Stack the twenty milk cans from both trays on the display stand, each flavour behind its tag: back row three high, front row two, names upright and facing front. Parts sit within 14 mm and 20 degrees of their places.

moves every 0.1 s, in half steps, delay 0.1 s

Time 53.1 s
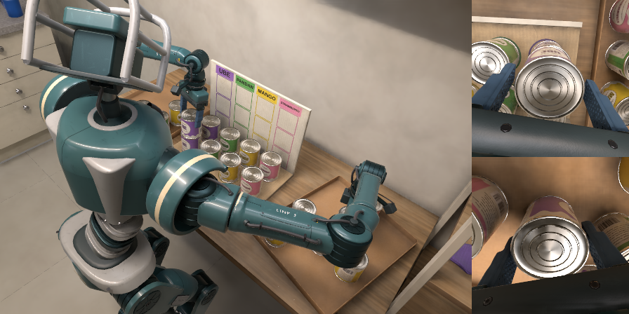C544 R601715405500600500454499411073e562643342 L474686490489599492439500579081e409633518

R485406509505504505500 L502416498494516491500
R459396523512514512500 L507414491488534480500
R431404538518524521500 L510428486482550469500
R411418550522530531500 L511446484481558459500
R400428558523534539500 L511458482482560454511
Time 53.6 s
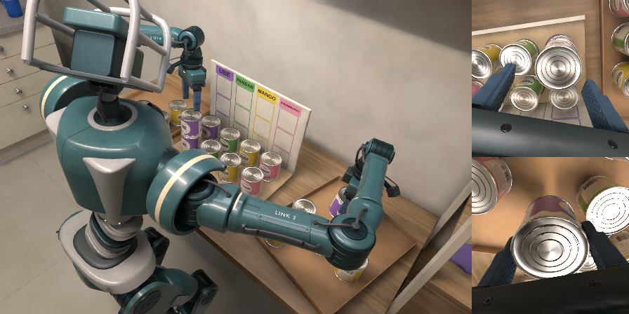C544 R593693410491599508445502417073e561638339 L476667488501599485460514590081e405628518

R395434561522536543500e494490489 L511466482485560450500
R393436561522536543500 L513466482489558447500e449522499
R394434559520534545500 L511466482492554443500
R394432559516532548500 L511464482494552440500
R394432559515532550500 L511462482497550438500
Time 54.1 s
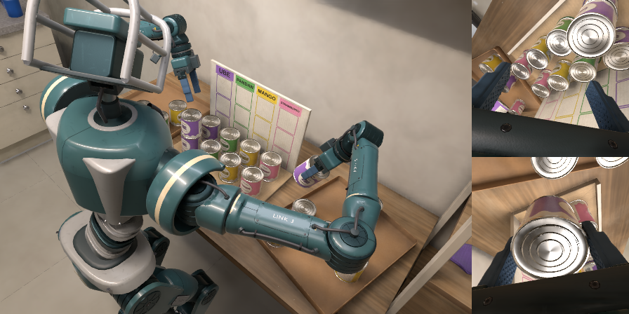C544 R566676425463587533423491437073e560637336 L479657483532588466522529593092e392634518

R394430559513530551500 L513462483499546437500
R396430558511528553500 L511460482501542435500
R396430558510524555500e503500508 L511460482502538431500
R398428558510522557500e504496511 L509460484506536428500
R398426556508520557500 L507458485510532427500
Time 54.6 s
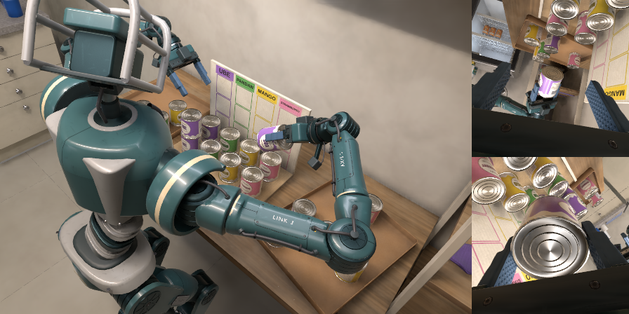C544 R538658440440559553420459455073e560637336 L482647479559561447567500575092e381643515

R400428556506518558500 L507456485509526425500
R400428556504514558500 L507456485511522425500
R400428556504510558500 L507458485513518425500
R406430553504508558500 L506460485514514427500
R422442542505506550500 L504466489512510439500e505544491
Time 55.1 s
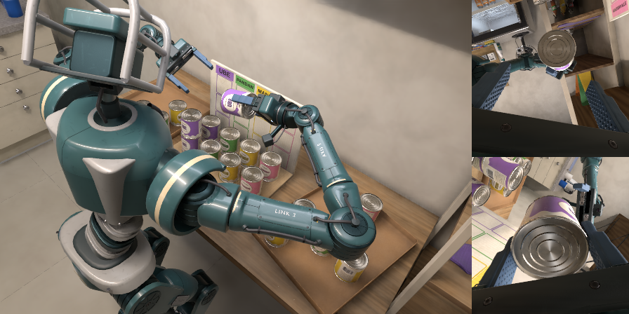C544 R511639454427522564445425463073e563638344 L484636475574521436563446555092e375653512

R444456530502504536500 L503474493508506454500e505534493
R471476517501502520500 L501484496504502475500e503520495
hold
L500500498500500498500
R500498500500500502500
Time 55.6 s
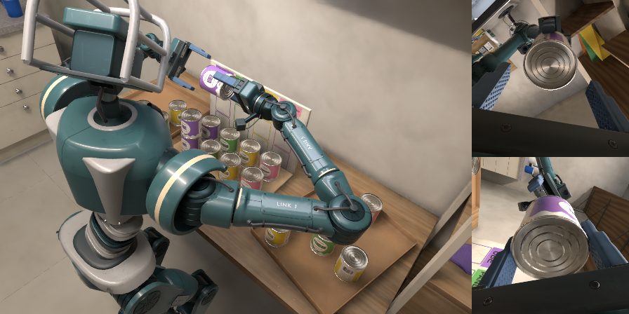C544 R499630461425501567466414463073e565641353 L485630473575500433543424548092e375661510

hold
L502500498
L516500485
L532500472
L537500467
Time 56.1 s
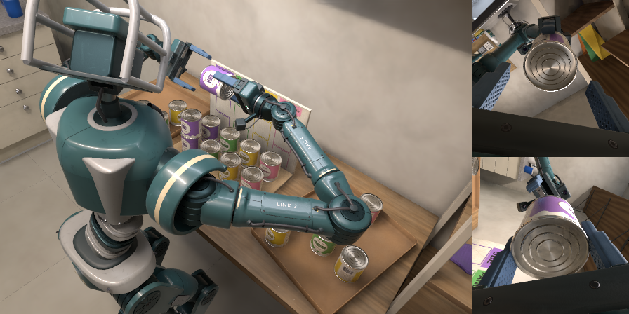C544 R499630461425501567466413463073e565641353 L486630472575500433543424548092e377661510

L535500468
L526500475
R500498500 L516500485502500500460
L507500493502500500460
L502498498500500500460
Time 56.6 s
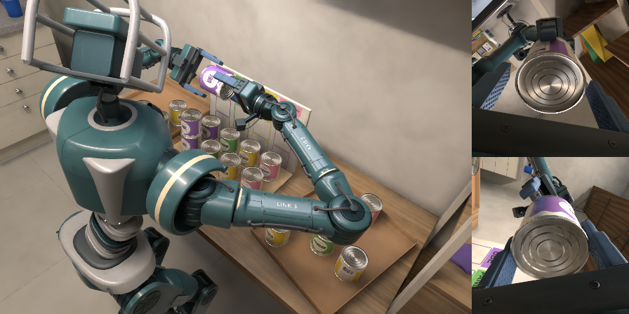C544 R499630461425501567466413463073e565641353 L494630465574500433543423548088e386662513

L500500500500500500460
L500500500500500500490
L500500500500500500490
R500500500500500500514 L500500500500500500490
hold
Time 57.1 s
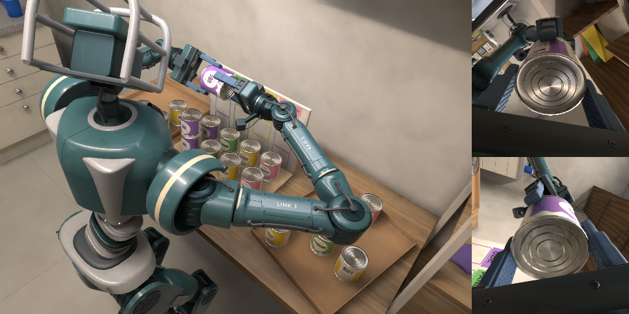C544 R499630461425501567466413463073e565641353 L495630465574500433543423548074e386662513

hold
hold
R502500498 L498498500
R510500488 L493498507500500500500
R524500476 L486500515502500502500
